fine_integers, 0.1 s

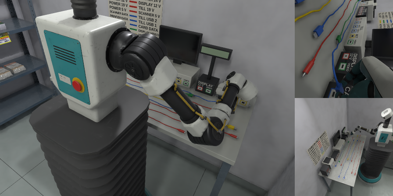R 559 -351 80, 69 -8 -72, 13 99 1, 4, tips 16 34 124, 15 61 125, 6 45 62, -10 43 56, -22 41 51. Base. Camera -409 -453 695, 69 42 -59, 53 -84 3
55943,-35093,7961,1555,23726,-477,366,1605,3422,12385,1544,6079,12541,647,4497,6239,-1001,4291,5613,-2169,4140,5127,0,0,0

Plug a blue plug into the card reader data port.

55820,-34480,8092,-198,23790,286,0,1744,4878,11891,1783,4576,12016,641,4498,6275,-1016,4294,5575,-2105,4056,5200,8,0,1
